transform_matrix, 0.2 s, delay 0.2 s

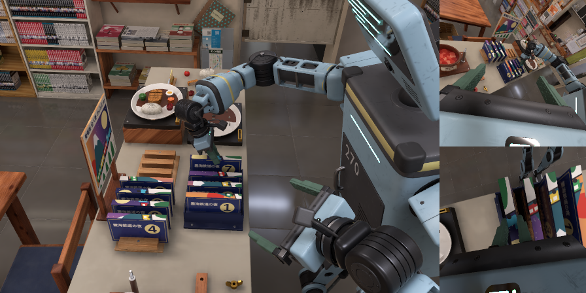R 425 -309 138, -41 5 -91, 12 99 0, 19. L 361 214 478, 45 -79 -42, -68 -60 41, 110. Base. Camera 506 628 977, -7 -76 -64, -100 8 2
right matrix: -0.903 0.119 -0.413 0.425 0.107 0.993 0.050 -0.309 0.417 0.001 -0.909 0.138; gripper: 0.019
left matrix: 0.576 -0.684 0.446 0.361 -0.107 -0.605 -0.789 0.214 0.810 0.407 -0.422 0.478; gripper: 0.110
base: 0.000 0.000 0.000

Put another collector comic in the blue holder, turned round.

right matrix: -0.903 0.119 -0.413 0.425 0.107 0.993 0.052 -0.309 0.416 0.003 -0.909 0.134; gripper: 0.000
left matrix: 0.576 -0.685 0.447 0.360 -0.107 -0.605 -0.789 0.215 0.810 0.407 -0.422 0.478
